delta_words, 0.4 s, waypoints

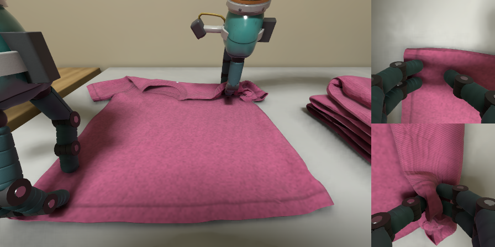R 97 126 332, 5 94 34, 17 -34 92, 6, tips 0 -11 145, 12 12 147, -12 12 147. L -136 139 104, 0 100 -4, -9 4 100, 25, tips 0 22 146, 12 -20 147, -12 -21 147. Base. Head 0 34. Camera 158, 0 56 83, 100 0 0

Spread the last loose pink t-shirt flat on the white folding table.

R near 2 close 6t500509500i500490500m500490500 L down 1 tipaway 0 open 2t500502500i500500500m500501500
